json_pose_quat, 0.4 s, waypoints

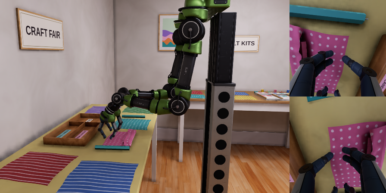R 528 -12 842, 0 0 -100, -100 5 0, 22, tips 0 -20 145, 12 19 146, -12 19 147. L 536 123 841, 0 0 -100, 100 2 0, 21, tips 0 20 146, 12 -19 146, -12 -19 147. Base. Camera 232 1443 1326, 7 -98 -18, -100 -7 1
{"right": {"position": [0.528, -0.012, 0.842], "rotation": [0.000, 0.689, -0.725, -0.001], "gripper": 0.022, "thumb": [0.000, -0.020, 0.145], "index": [0.012, 0.019, 0.146], "middle": [-0.012, 0.019, 0.147]}, "left": {"position": [0.536, 0.123, 0.841], "rotation": [0.001, 0.700, 0.714, 0.000], "gripper": 0.021, "thumb": [0.000, 0.020, 0.146], "index": [0.012, -0.019, 0.146], "middle": [-0.012, -0.019, 0.147]}, "base": [0.000, 0.000, 0.000]}

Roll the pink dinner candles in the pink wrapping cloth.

{"right": {"position": [0.532, -0.012, 0.815], "rotation": [0.009, 0.689, -0.725, -0.009], "index": [0.012, 0.020, 0.146]}, "left": {"position": [0.541, 0.123, 0.815], "rotation": [-0.008, 0.700, 0.714, -0.008], "thumb": [0.000, 0.020, 0.145], "index": [0.012, -0.019, 0.147], "middle": [-0.012, -0.018, 0.147]}}
